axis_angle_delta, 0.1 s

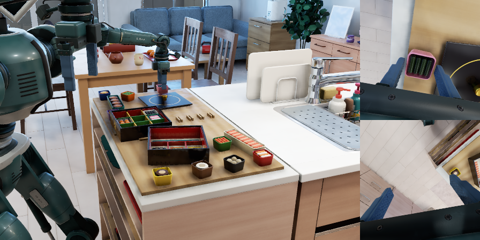R 391 -273 359, 0 0 -100, 0 100 0, 110. L 335 723 50, 0 0 -100, 48 -88 0, 58. Base. Camera 750 -1057 590, -17 92 -37, 98 18 0

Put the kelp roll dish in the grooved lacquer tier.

left position: 0.0 0.0 0.0; gripper: 3.4
base: 0.0 0.0 0.0
